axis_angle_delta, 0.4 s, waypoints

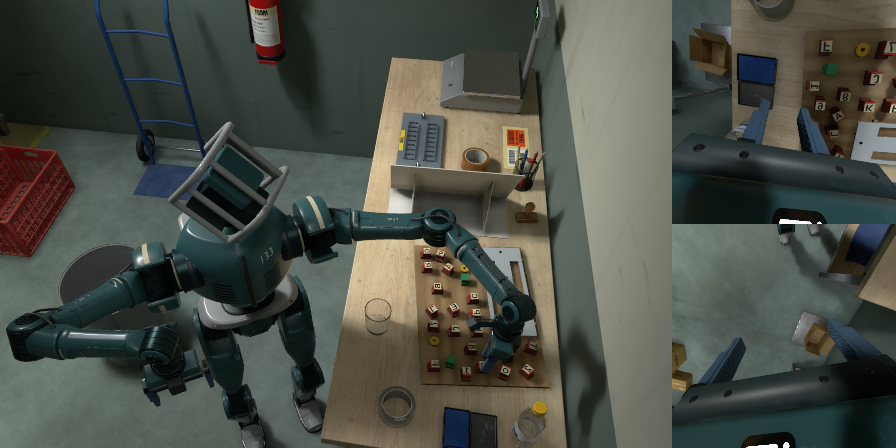R 360 -210 346, 0 0 -100, 0 100 0, 110. L 488 509 206, 4 -24 -97, -80 58 -17, 38. Base. Camera 1007 -59 1560, -61 21 -76, 35 93 -3

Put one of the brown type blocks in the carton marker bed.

right position: 0.0 0.0 0.0
left position: -5.3 12.2 -9.7; rotation: 0.45 0.18 0.87 26.2
base: 0.0 0.0 0.0
